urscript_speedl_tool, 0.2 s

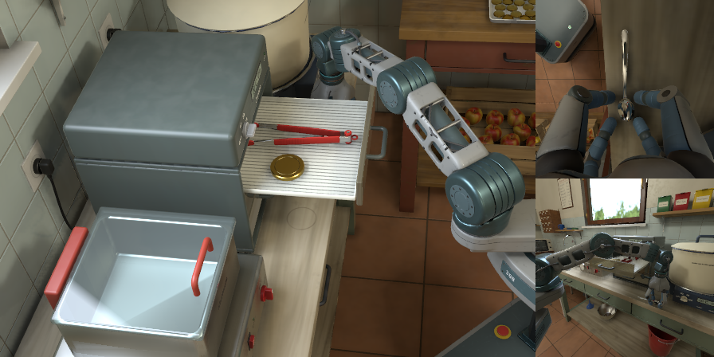R 44 1308 1436, 0 100 0, -57 0 82, 48, tips 0 -34 158, 33 0 158, 0 34 158, -33 0 158. Camera 1326, -7 72 69, 100 10 0

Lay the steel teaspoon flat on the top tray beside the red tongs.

speedl(in_tool([-0.001, -0.002, 0.003, 0.00, 0.00, 0.00]), a=5)
rq_move(193)
set_thumb([0.000, 0.024, 0.001])
set_index([-0.025, 0.000, 0.000])
set_middle([0.000, -0.026, 0.000])
set_ring([0.026, 0.000, -0.001])
